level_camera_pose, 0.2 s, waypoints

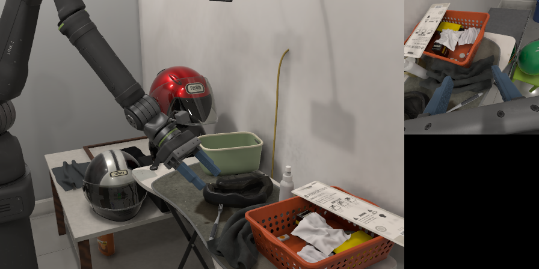R 10 420 868, 70 61 -37, -47 0 -88, 70. Camera 603, 0 34 94, 100 1 0
R503605467570561463453500412070

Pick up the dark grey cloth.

R515623478567569471461500408070
